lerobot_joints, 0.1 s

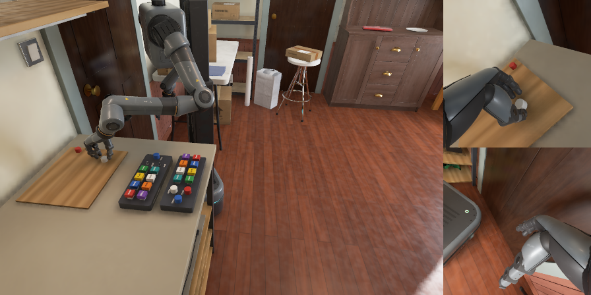R joints -59 14 0 98 45 -22 -40, 28 -368 568, -25 1 -97, 97 0 -25, 96, tips 17 -13 122, 29 106 123, 6 107 125, -18 107 121. L joints -22 34 15 120 62 -71 -39, 404 389 835, 1 0 -100, -79 61 -1, 33, tips 17 -22 123, 26 -71 125, 6 -72 124, -13 -40 66. Torso joints 689. Base. Camera 271 1337 1468, -30 -76 -58, -93 36 1
{"right_j1.pos": -58.8, "right_j2.pos": 13.6, "right_j3.pos": 0.0, "right_j4.pos": 97.5, "right_j5.pos": 45.3, "right_j6.pos": -22.3, "right_j7.pos": -39.8, "right_grip.pos": 100, "right_thumb_x.pos": 16.8, "right_thumb_y.pos": -12.7, "right_thumb_z.pos": 121.9, "right_index_x.pos": 29.1, "right_index_y.pos": 106.0, "right_index_z.pos": 123.5, "right_middle_x.pos": 5.6, "right_middle_y.pos": 107.0, "right_middle_z.pos": 124.6, "right_ring_x.pos": -18.0, "right_ring_y.pos": 106.8, "right_ring_z.pos": 121.1, "left_j1.pos": -22.0, "left_j2.pos": 34.5, "left_j3.pos": 14.5, "left_j4.pos": 119.7, "left_j5.pos": 62.1, "left_j6.pos": -71.4, "left_j7.pos": -39.4, "left_grip.pos": 35, "left_thumb_x.pos": 16.9, "left_thumb_y.pos": -21.8, "left_thumb_z.pos": 123.1, "left_index_x.pos": 25.7, "left_index_y.pos": -71.1, "left_index_z.pos": 124.7, "left_middle_x.pos": 5.6, "left_middle_y.pos": -71.9, "left_middle_z.pos": 124.2, "left_ring_x.pos": -13.1, "left_ring_y.pos": -40.3, "left_ring_z.pos": 66.3, "t1.pos": 689.4, "forward.pos": 0.0, "left.pos": 0.0, "turn_left.pos": 0.0}

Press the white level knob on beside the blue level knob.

{"right_j1.pos": -58.8, "right_j2.pos": 13.6, "right_j3.pos": 0.0, "right_j4.pos": 97.5, "right_j5.pos": 45.3, "right_j6.pos": -22.3, "right_j7.pos": -39.8, "right_grip.pos": 100, "right_thumb_x.pos": 16.8, "right_thumb_y.pos": -12.7, "right_thumb_z.pos": 121.9, "right_index_x.pos": 29.1, "right_index_y.pos": 105.9, "right_index_z.pos": 123.5, "right_middle_x.pos": 5.6, "right_middle_y.pos": 107.0, "right_middle_z.pos": 124.6, "right_ring_x.pos": -18.0, "right_ring_y.pos": 106.8, "right_ring_z.pos": 121.1, "left_j1.pos": -21.9, "left_j2.pos": 34.2, "left_j3.pos": 14.0, "left_j4.pos": 118.8, "left_j5.pos": 61.7, "left_j6.pos": -70.7, "left_j7.pos": -40.1, "left_grip.pos": 35, "left_thumb_x.pos": 17.0, "left_thumb_y.pos": -22.6, "left_thumb_z.pos": 122.8, "left_index_x.pos": 26.0, "left_index_y.pos": -71.1, "left_index_z.pos": 124.2, "left_middle_x.pos": 5.6, "left_middle_y.pos": -72.0, "left_middle_z.pos": 124.2, "left_ring_x.pos": -13.4, "left_ring_y.pos": -40.9, "left_ring_z.pos": 65.7, "t1.pos": 689.4, "forward.pos": 0.0, "left.pos": 0.0, "turn_left.pos": 0.0}
